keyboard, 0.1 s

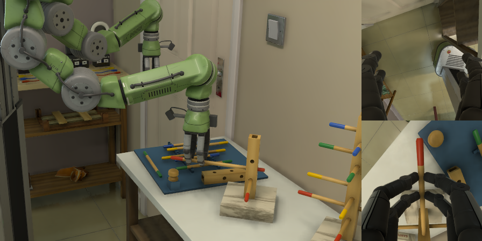R 59 587 1272, 1 100 0, 26 0 97, 4, tips 19 -10 146, 18 10 145, -18 10 146, -18 -10 146. L -101 524 1869, 0 100 0, 14 0 -99, 126, tips 18 74 147, 18 -74 147, -18 -74 147, -18 74 147. Base. Camera 712, 1 35 94, 100 -3 0

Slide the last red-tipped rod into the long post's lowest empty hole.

R> d16 s4 x4
